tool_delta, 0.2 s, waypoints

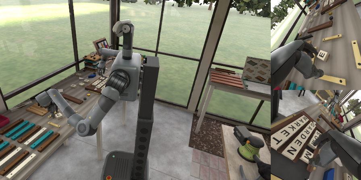R -298 807 1672, -2 100 2, -35 1 -94, 44, tips 17 16 124, 26 77 125, 6 77 124, -13 40 66. L -529 818 976, 0 100 -1, 22 -1 -98, 54, tips 17 -11 124, 27 -82 125, 6 -82 125, -13 -40 67. Base. Camera 1744, 4 51 86, 100 -8 0

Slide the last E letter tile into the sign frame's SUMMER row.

R501500499501504500499t500500500i500500500m500500500r500500500 L502493502501500519501t500500500i500500500m500500500r500500500 B500500500
